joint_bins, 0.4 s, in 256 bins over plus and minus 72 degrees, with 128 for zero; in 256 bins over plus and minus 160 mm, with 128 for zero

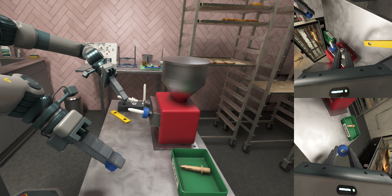R joints 98 48 -121 134 28 -74 -131, 609 -231 125, 71 -1 -71, 57 -58 58, 42. L joints 61 54 -74 128 -138 50 -66, 612 120 147, 59 -54 -61, -26 59 -77, 13. Torso joints 780. Base. Camera 662 -536 440, 7 91 -40, 100 -6 4

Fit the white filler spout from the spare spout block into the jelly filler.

128 128 128 128 128 128 128 64 130 126 125 124 129 125 123 0 128 128 128 128
